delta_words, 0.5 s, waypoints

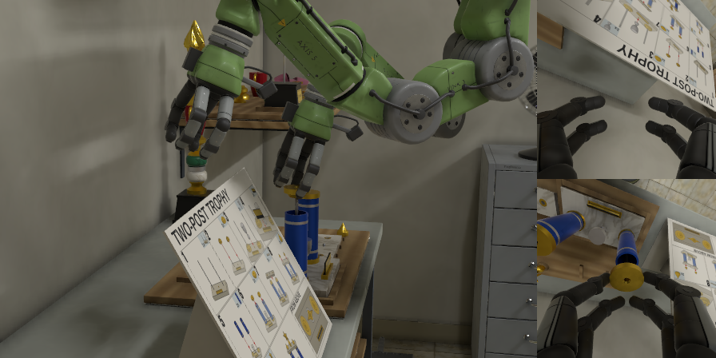R 37 290 1426, -34 94 -4, 14 0 -99, 41, tips 18 -28 147, 18 29 146, -18 11 142, -18 -10 142. L -116 187 1164, -38 92 -12, 31 1 -95, 54, tips 18 35 134, 18 -35 134, -18 -34 134, -18 35 134. Base. Camera 1270, 0 19 98, 100 0 0

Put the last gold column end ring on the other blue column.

R left 1 down 22 away 1 close 15t500514496i500481495m500499500r500501499 L right 0 open 1t500500500i500500500m500500500r500500500 B500500500
